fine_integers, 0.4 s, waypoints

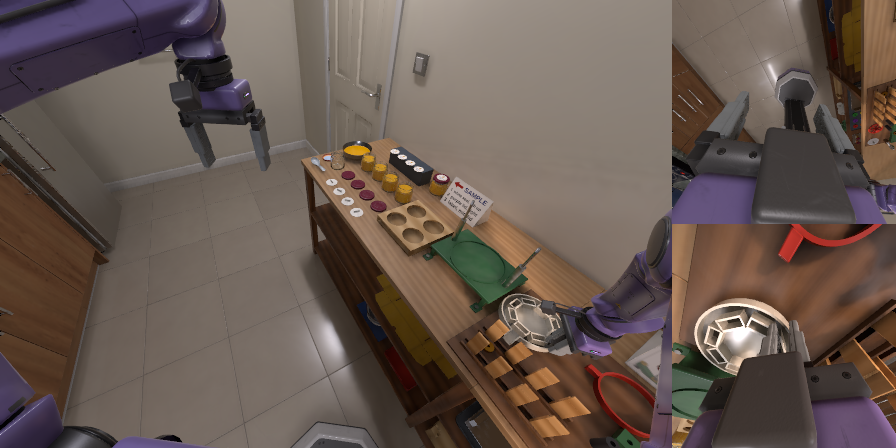R 407 -529 45, 2 0 -100, -98 21 -2, 16. L 494 228 482, 0 0 -100, 0 -100 0, 94. Base. Camera 131 9 707, 70 8 -71, 11 -99 0
40745,-52898,4530,-19649,24376,-232,1630,49355,22768,48191,-31413,-10,-10,9400,0,0,0

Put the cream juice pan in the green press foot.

41695,-51019,7205,-20077,24182,-101,5326,49359,22766,48173,-31418,-11,-9,9400,-4,0,-1
